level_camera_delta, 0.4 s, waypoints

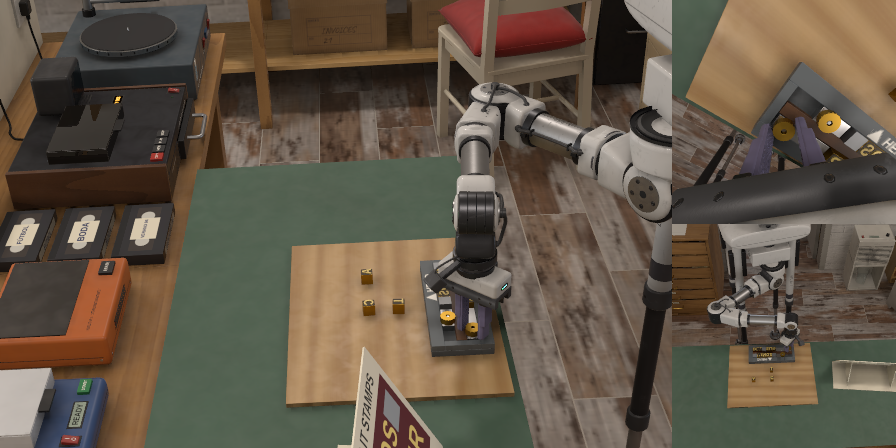R 167 1103 1358, 0 100 1, -76 0 64, 29. Base. Camera 1150, -3 55 84, 100 5 0

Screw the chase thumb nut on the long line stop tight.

R500500500500385499500 B500500500
